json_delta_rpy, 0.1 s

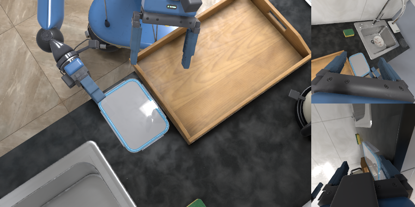R 718 46 59, 61 76 -21, -13 -16 -98, 94. L 692 215 343, 71 -3 -71, 18 -96 21, 94. Camera 951 262 919, -28 -7 -96, -18 98 -2

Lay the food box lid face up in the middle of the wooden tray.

{"right": {"grip": 0.57}}
